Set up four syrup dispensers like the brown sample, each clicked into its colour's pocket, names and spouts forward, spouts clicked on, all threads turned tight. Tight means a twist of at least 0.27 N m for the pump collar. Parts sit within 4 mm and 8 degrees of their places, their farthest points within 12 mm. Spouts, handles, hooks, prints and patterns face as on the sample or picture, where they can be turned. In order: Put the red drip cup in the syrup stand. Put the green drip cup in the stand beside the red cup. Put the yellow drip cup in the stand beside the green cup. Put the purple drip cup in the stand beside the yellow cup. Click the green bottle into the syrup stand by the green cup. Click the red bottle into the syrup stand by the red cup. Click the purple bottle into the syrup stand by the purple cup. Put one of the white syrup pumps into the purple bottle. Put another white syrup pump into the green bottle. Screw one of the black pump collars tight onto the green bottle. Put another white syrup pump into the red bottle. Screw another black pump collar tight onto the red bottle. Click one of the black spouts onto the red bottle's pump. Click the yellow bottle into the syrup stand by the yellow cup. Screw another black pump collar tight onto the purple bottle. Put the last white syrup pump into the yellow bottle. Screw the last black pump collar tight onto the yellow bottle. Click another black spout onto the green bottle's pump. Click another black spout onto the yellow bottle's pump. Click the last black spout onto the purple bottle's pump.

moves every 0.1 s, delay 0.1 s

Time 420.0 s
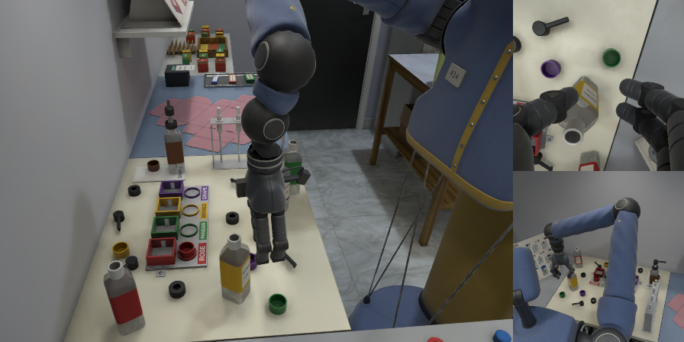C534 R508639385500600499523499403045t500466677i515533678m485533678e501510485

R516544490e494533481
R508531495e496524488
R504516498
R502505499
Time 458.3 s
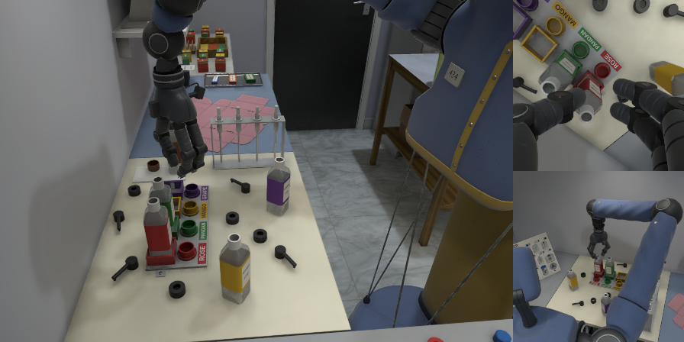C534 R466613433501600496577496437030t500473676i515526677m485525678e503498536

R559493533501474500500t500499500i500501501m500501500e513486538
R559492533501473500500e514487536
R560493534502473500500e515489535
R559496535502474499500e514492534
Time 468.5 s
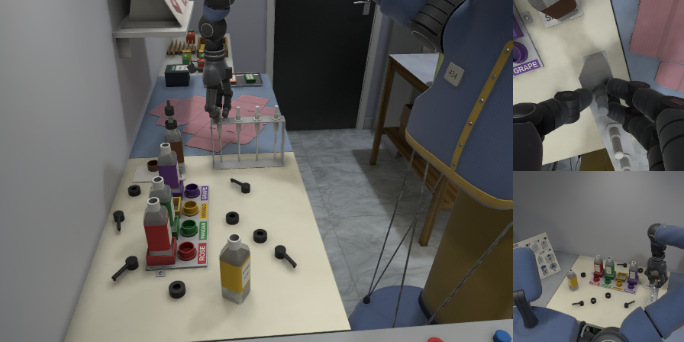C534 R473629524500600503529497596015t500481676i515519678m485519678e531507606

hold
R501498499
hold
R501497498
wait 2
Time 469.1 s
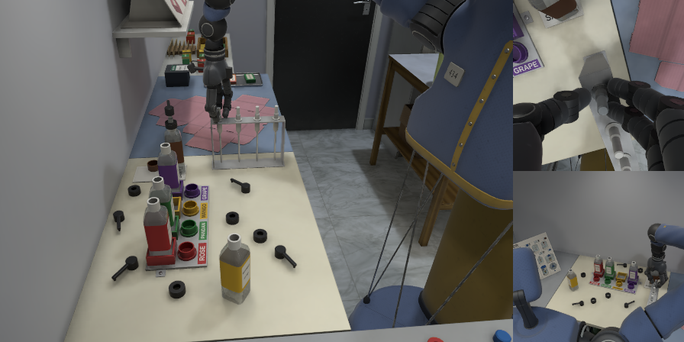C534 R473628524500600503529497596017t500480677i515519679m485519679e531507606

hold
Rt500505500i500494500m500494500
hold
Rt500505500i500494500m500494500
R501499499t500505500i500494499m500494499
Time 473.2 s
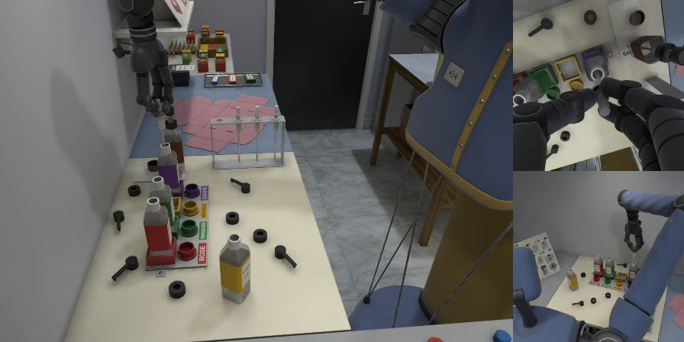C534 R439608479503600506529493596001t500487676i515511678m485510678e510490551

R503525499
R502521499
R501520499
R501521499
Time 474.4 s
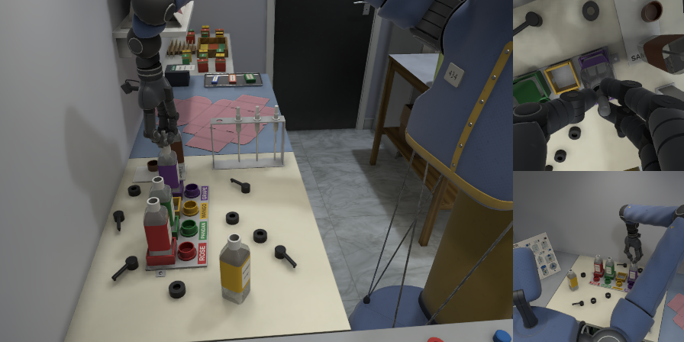C534 R439626479502600506529494596001t500487676i515511678m485510678e505501552

Rt500498500i500503500m500503500
R502496499t500494500i500507500m500507500
R502492499t500493500i500508500m500508500
R502484499i500507500m500507500
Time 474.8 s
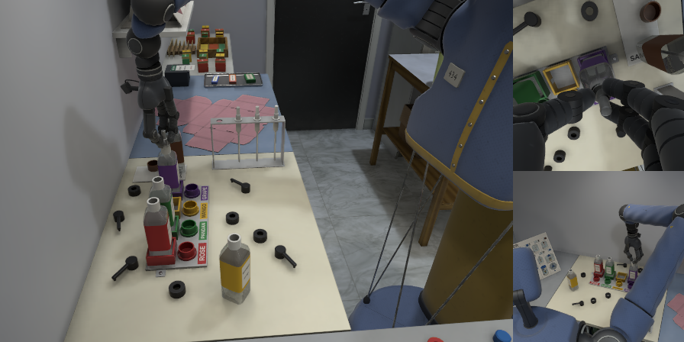C534 R439625479503600507529493596012t500482676i515516678m485516678e505500552

R502477500i500503500m500503500
R506465502
R513458507
R530461520499500500500
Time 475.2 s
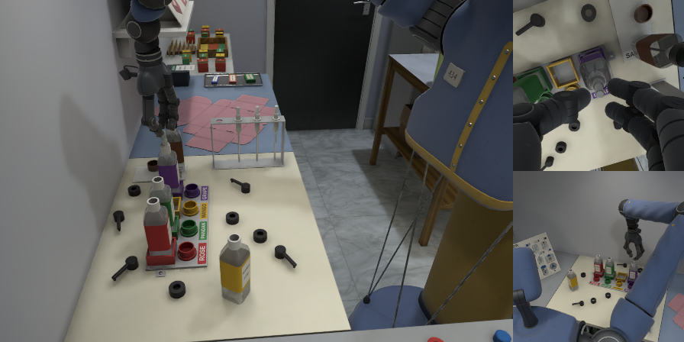C534 R442612481502600507528493596017t500480676i515519678m485519678e510493555

R547472532
R557482540499500500500e529491559
R558488541
R558491539499500499500
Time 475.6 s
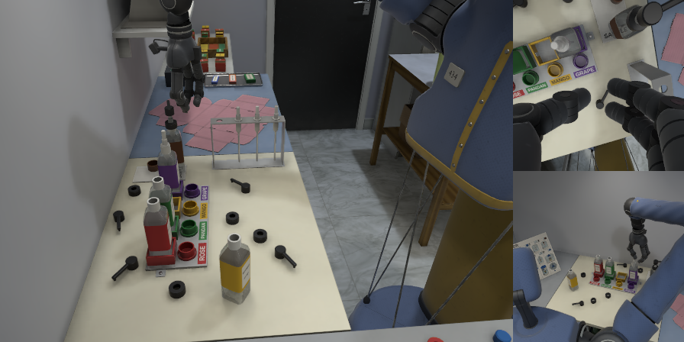C534 R463604496501600505529495596017t500480676i515519678m485519678e522489578

R559493539e532507558
R560495540499500499500e535509558
R560498540e536514556
R558505539e534521554
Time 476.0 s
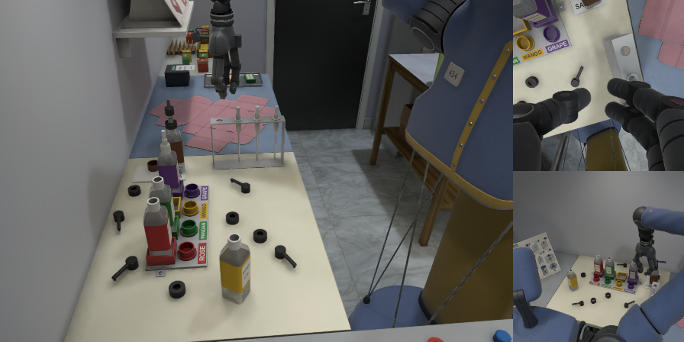C534 R487602513500600503528497596017t500480676i515519678m485519678e538492603

R554513537500500499500e531526549
R539520527e520525536
R523523515e509521522
R510515505
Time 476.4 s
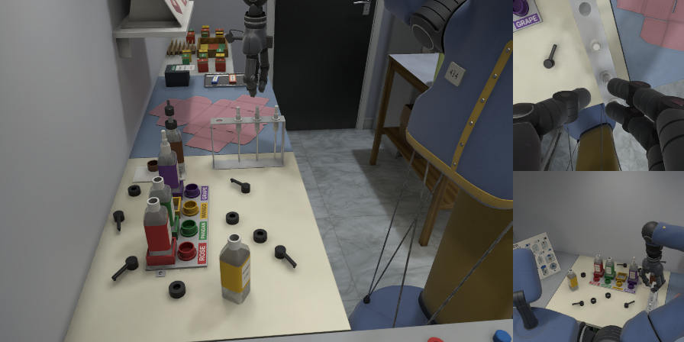C534 R503610525500600502528498596017t500480676i515519678m485519678e547501618

R504505500
hold
hold
hold
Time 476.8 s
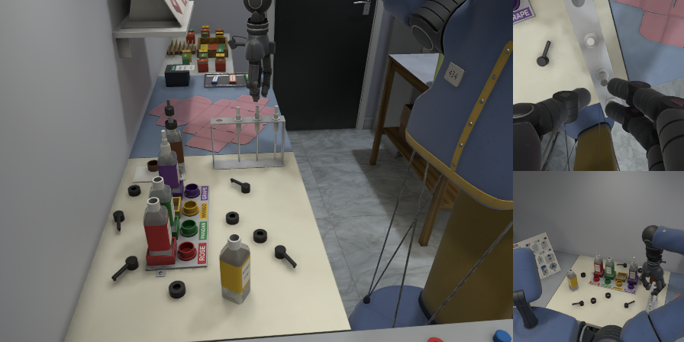C534 R504611525501600503528497596017t500480676i515519678m485519678e547502618

hold
hold
R501499499
hold
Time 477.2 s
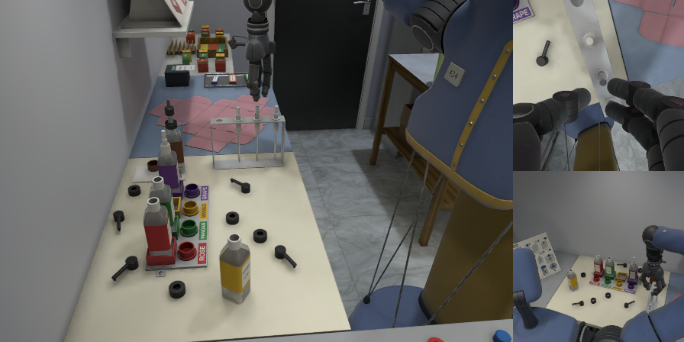C534 R504611525501600503528497596017t500480676i515519678m485519678e547502618

hold
R500509502
R499521504500500501500
R499529503
R500530500e492514501
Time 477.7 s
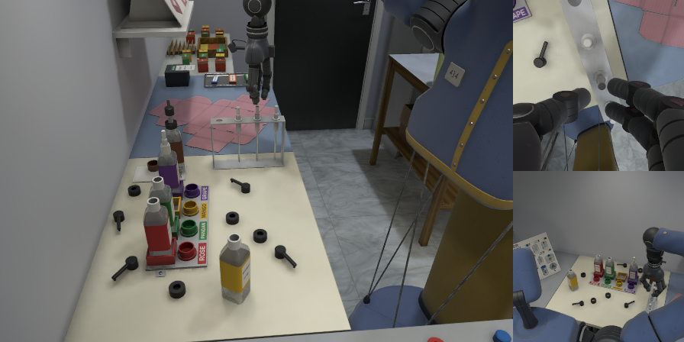C534 R503617526500600503529497596017t500480676i515519678m485519678e545506619

R502527499e493512500
R502522499e495511501
R502512500
R502503499
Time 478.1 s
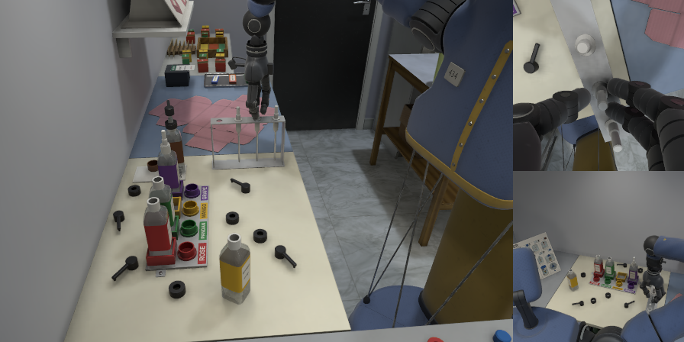C534 R503628527500600503528497596017t500480676i515519678m485519678e542509618

R502499499
hold
Rt500503500i500496500m500496500
R500498499m500495500
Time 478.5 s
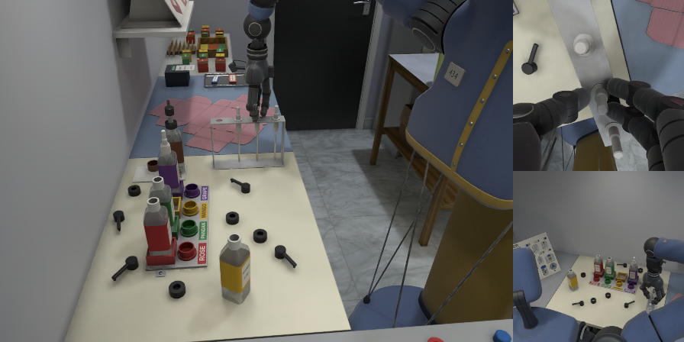C534 R503629526500600503528497596016t500480676i515518678m485518678e542509619

R500498498t500504501i500495500m500495500
Rt500504501i500495500m500495500
R501498499t500504500i500495500m500495500
Rt500505500i500495500m500495500
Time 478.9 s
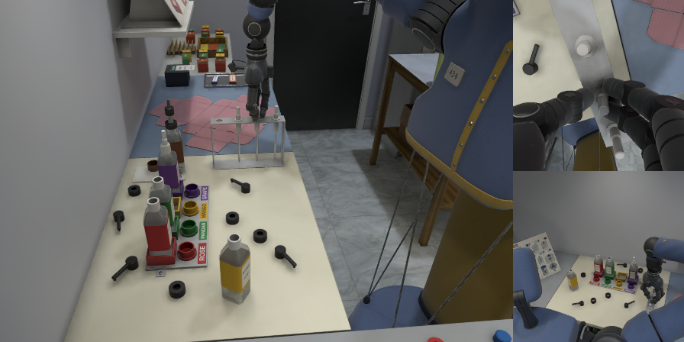C534 R503629526500600503528497596005t500485677i515512678m485512678e542509618

Rt500501500i500495500m500495500
Rt500502499i500499499m500498499
R502497499t500503498i500499499
R502490499t500505498i500498499m500497498
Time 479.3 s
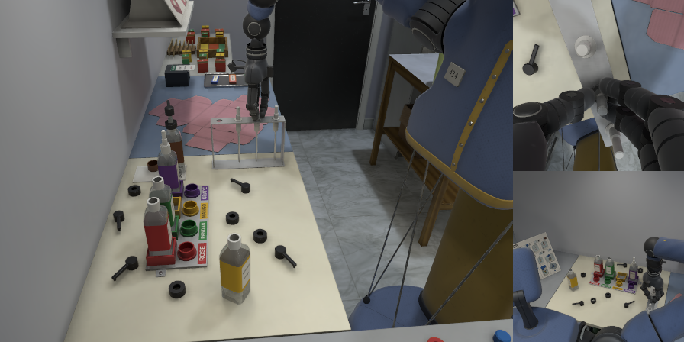C534 R503628526500600503528497596002t500486677i515511678m485511678e542509618

R501481499
R501469499
R501459499e512486503
R501448498e515480502
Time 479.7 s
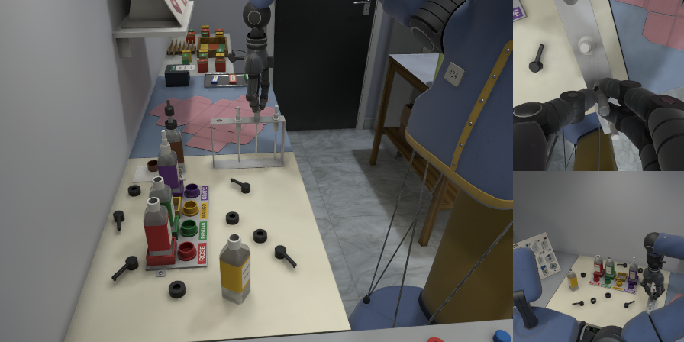C534 R503617526500600503528497596001t500487676i515510678m485511678e546505619

R501438498e517477501
R501433498e517476499
R498434495e515471493
R488445481e501467478
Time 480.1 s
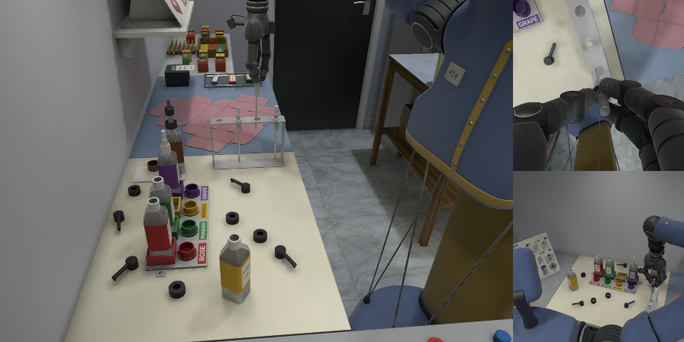C534 R503591526499600503529498596001t500487676i515510678m485511678e553494618

R477457465e487464462
R468469452e476467452
R465477448e473473449
R465481448e473479449
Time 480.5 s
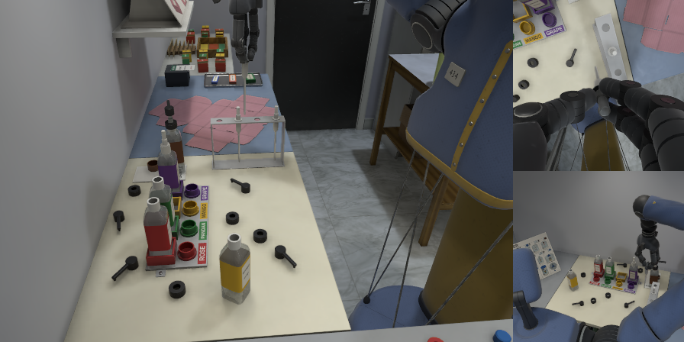C534 R490577509501600504529496596001t500487676i515510678m485511678e545479599

R465481448e474482448
R466483449e475486448
R466485448e476488447
R465487446e476491444
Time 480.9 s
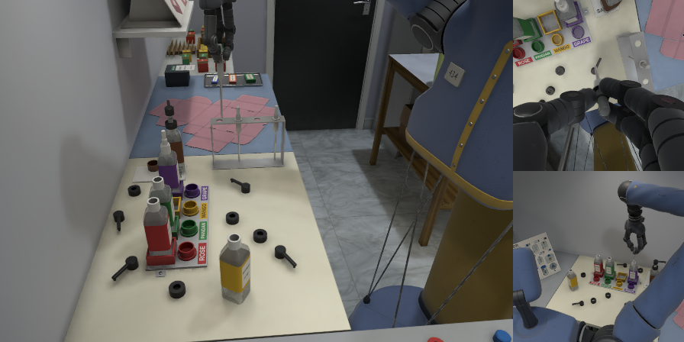C534 R475571487501600504529496596001t500487676i515510678m485511678e534471575

R464489445e477494442
R463493446e478499441
R464497447e479503442
R465504448e478508442
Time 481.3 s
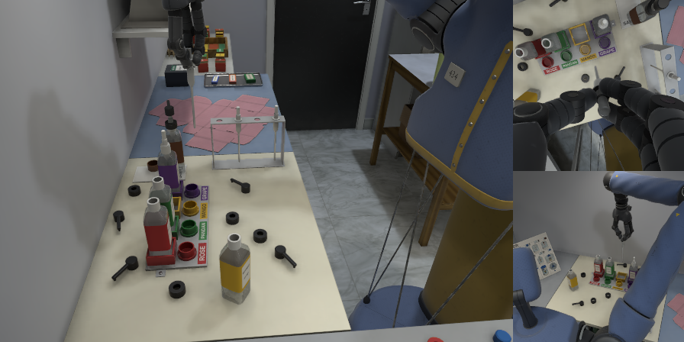C534 R459568464501600503528496596001t500487676i515510678m485511678e525469549

R466512449500500502500e479510441
R467520451e485508440
R470524455e486512444
R479525468e486517463
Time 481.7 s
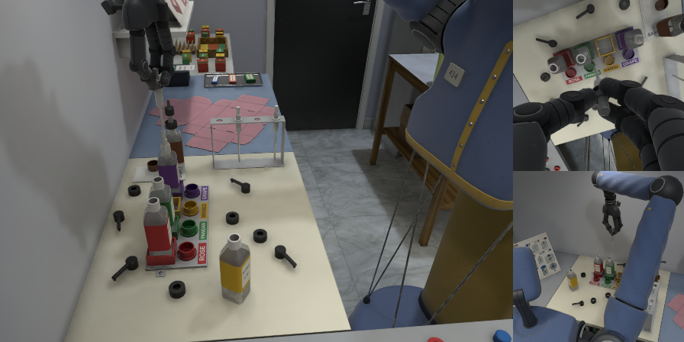C534 R445575444501600504528496596001t500487676i515510678m485511678e518472523

R488522483
R495513495
R499503499
hold
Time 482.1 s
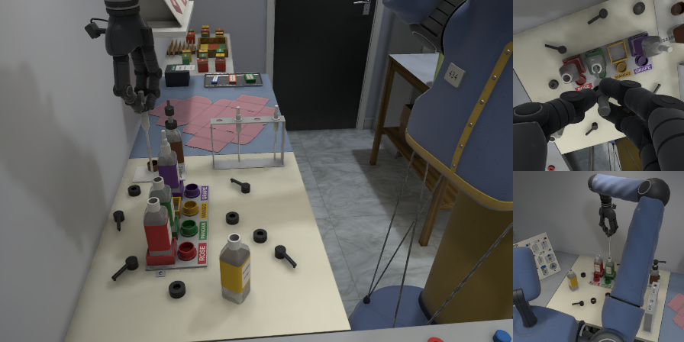C534 R441582439500600503528497596001t500487676i515510678m485511678e515476519

hold
hold
hold
R504510498501500500500
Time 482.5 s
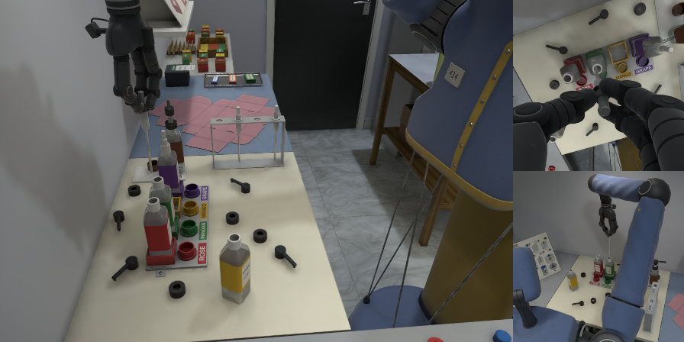C534 R441582439500600503528497596001t500487676i515510678m485511678e515476519

R507522496502500499500
R506535496502500499500
R502542498502500499500
R502546500
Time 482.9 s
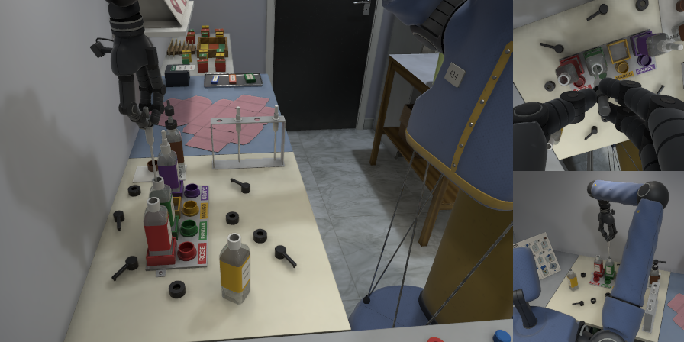C534 R443595438502600506528494596001t500487676i515510678m485511678e511483517

R502546499
R502537499
R502529500e490517497
R502524500
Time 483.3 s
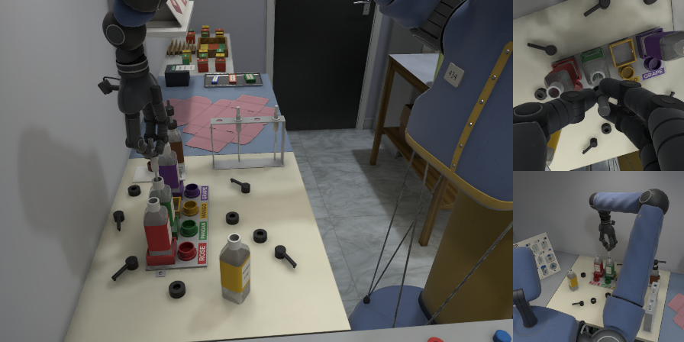C534 R443612438502600506528493596001t500487676i515510678m485511678e505491517

R502521499
R501520499
R501520500e489522500
R502518500e488525503
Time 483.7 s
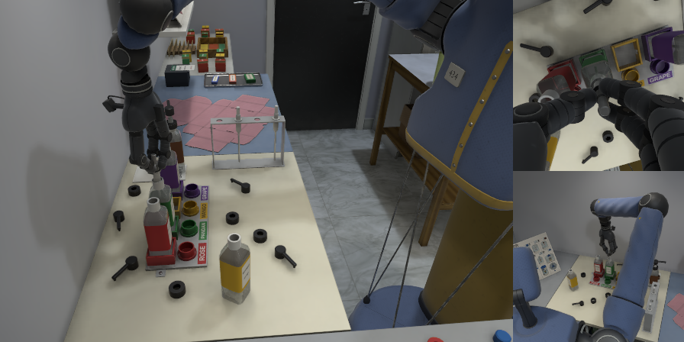C534 R443622438502600506528493596001t500487676i515510678m485511678e502497518

R501515500e489523501
R502508499e494513500
R502502499e497507497
Re498505497
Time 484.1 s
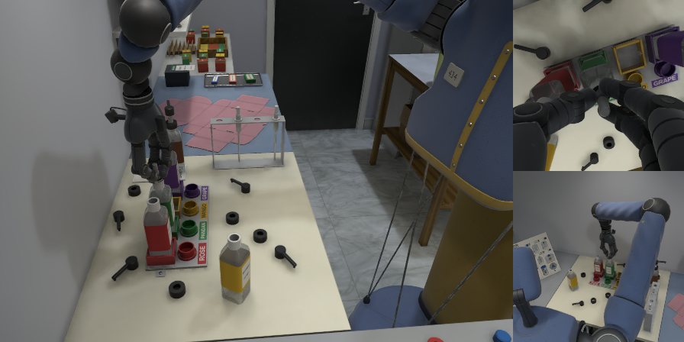C534 R443626438502600506528494596000t500487676i515510678m485510678e500502519

hold
hold
Rt500498500i500504500m500503500
Rt500487501i500514501m500514501
R502496499t500481500i500519500m500519500
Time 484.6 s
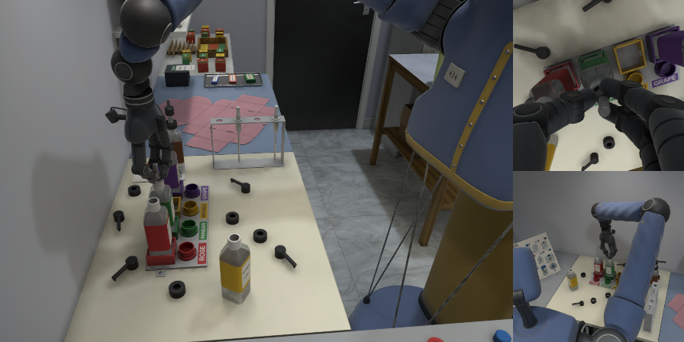C534 R443626438502600506528494596008t500483677i515514678m485514678e500502519

R502492499t500484500i500520500m500519500
R501484499i500511500m500511500
R502477500
R508467499m500501500
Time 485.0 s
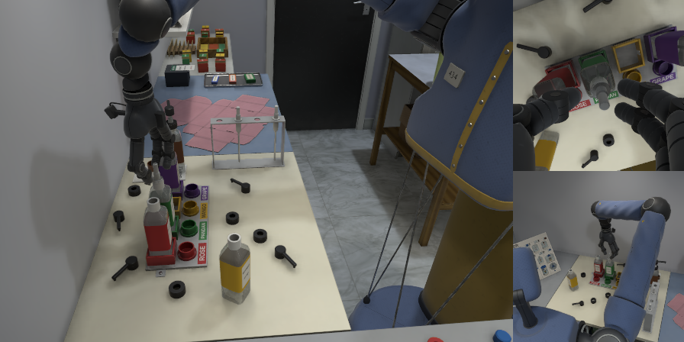C534 R443621438502600506528494596042t500467677i515531678m485531678e501499520

R518462498
R539477497
R557500496500500500500
R563522495499500500500e496508519
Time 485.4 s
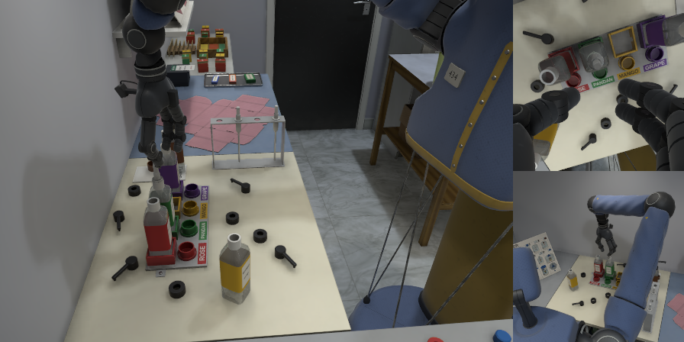C534 R457612437501600506528494596042t500467677i515532678m485532678e505493526

R560535495e492516514
R557544496499500499500e489523510
R557546495498500499500e489525506
R557545496
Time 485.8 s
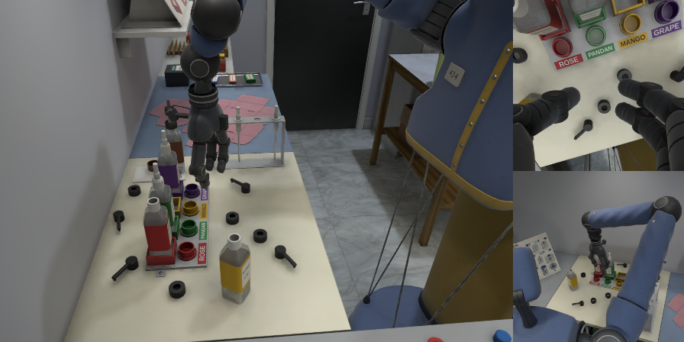C534 R481629435500600504528496596042t500467677i515532678m485532678e502500530

R557545496
R551546497498500500500
R543548497e487532492
R528543499e489529491
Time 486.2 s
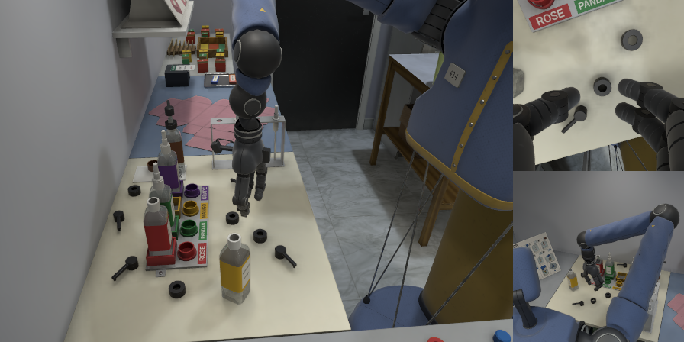C534 R502649434499600502528498596042t500467677i515532678m485532678e497511528

R513534498e491525493
R504519499e495516498
R502506500
hold
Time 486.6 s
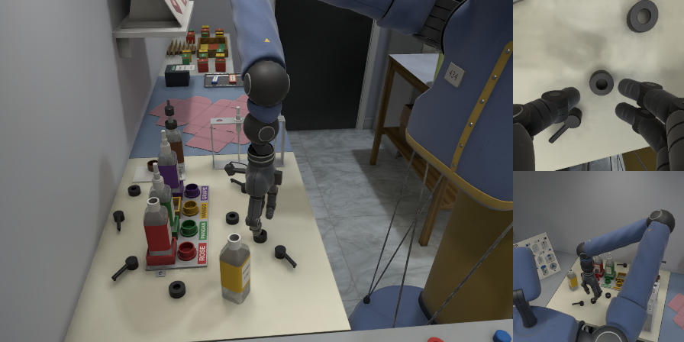C534 R505659434500600502528498596042t500467677i515532678m485532678e495518525

hold
R500510500
R500523502
R500529502
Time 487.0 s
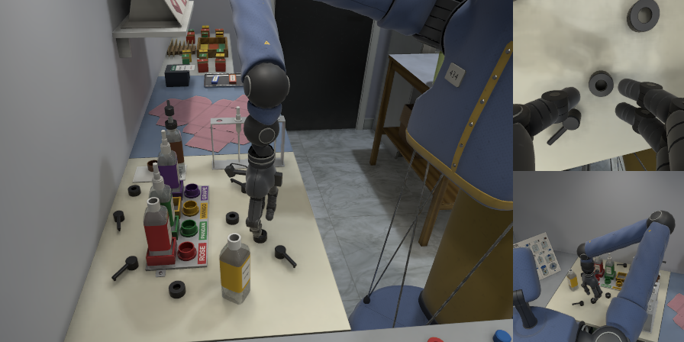C534 R505664434500600502528498596042t500467677i515532678m485532678e493521525

R501524501
R502514500
hold
hold
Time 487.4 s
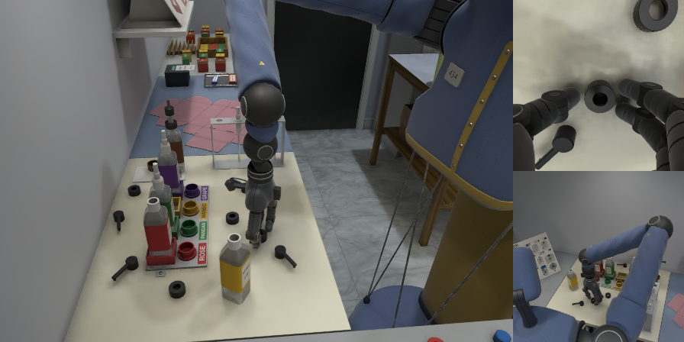C534 R505671435500600502528498596042t500467677i515532678m485532678e492526524

hold
R500499500t500505500i500496500m500496500
Rt500512500i500488500m500488500
R500499499t500512500i500488500m500488500
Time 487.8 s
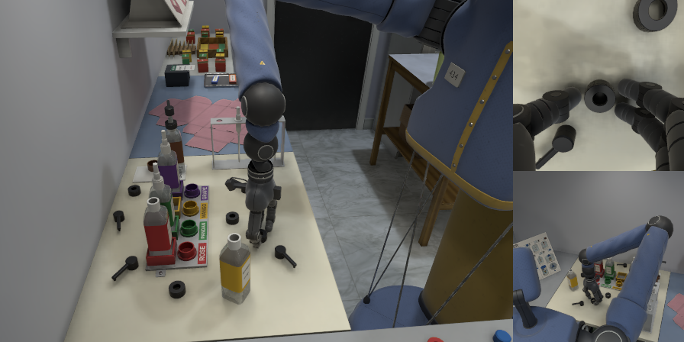C534 R505671435500600502528498596032t500472677i515527678m485527678e492526524

Rt500502499i500498499m500498499
Rt500504497i500498498m500498498
R501497499t500509496i500495497m500495497
R501489499t500510497i500494498m500494498
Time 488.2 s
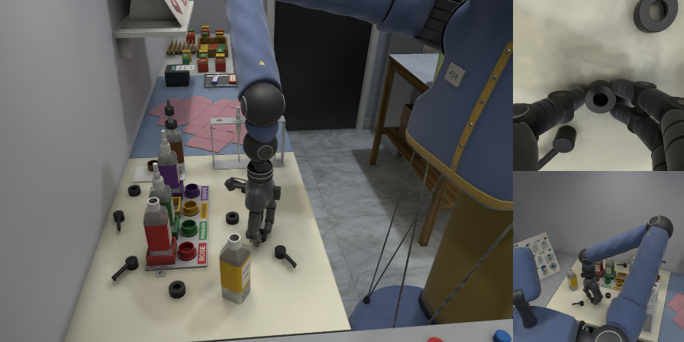C534 R504670435500600502528498596027t500475676i515525677m485525677e492526524

R500477500500498500500e504484506
R493462500500493500500m500494499e508471509
R484450501500488500500i500494499
R471445501500484500500m500493498
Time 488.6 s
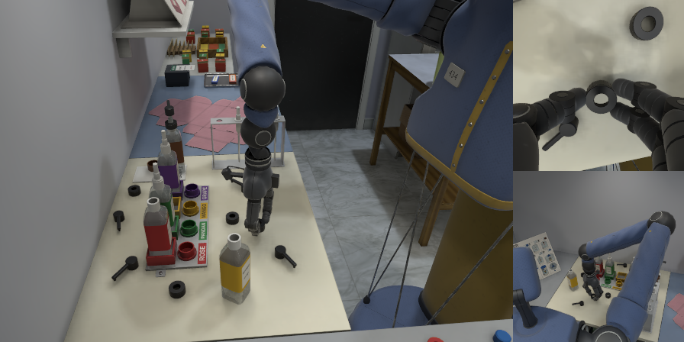C534 R501656435500600501519499598026t500476676i515525678m485525678e495515527

R461446502500481500500
R454446502500478500500e515464511
R454447502500476500500
R455447502500476501500
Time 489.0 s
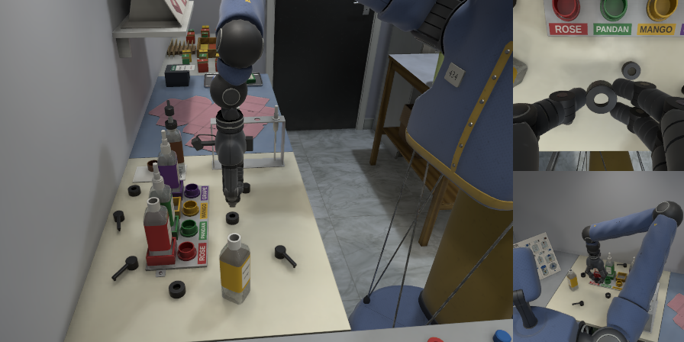C534 R483634436500600501489499599026t500476676i515525678m485525678e502500532

R455447503500476501500
R453448503501477501500
R451452503501478501500e513475487
R446464502501480501500e505488484
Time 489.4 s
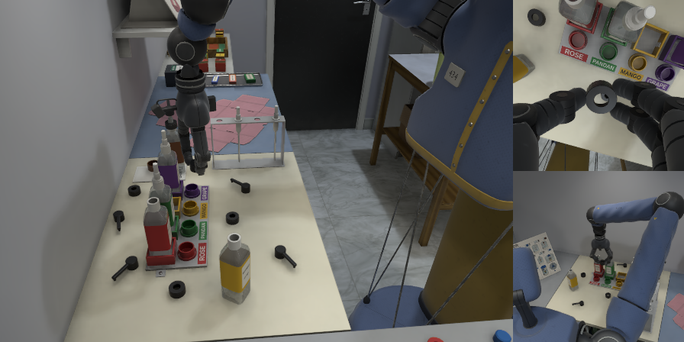C534 R463614438499600501457499590026t500476676i515525678m485525678e508488531

R444477503500483501500e495507486
R456498503500489500500e489517487
R472512502500494501500e490517488
R489511500e493511491
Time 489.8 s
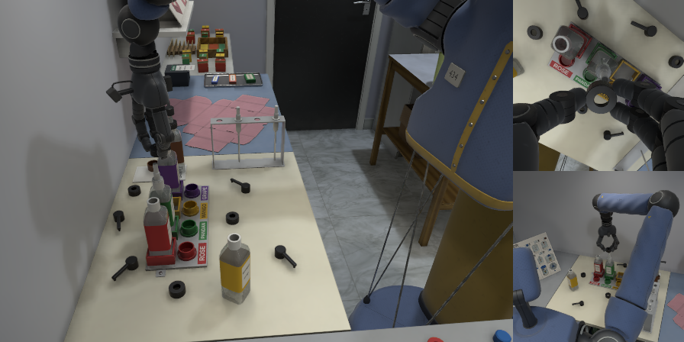C534 R444611439500600500441500581026t500476676i515525678m485525678e506491526

R499504500
hold
hold
hold
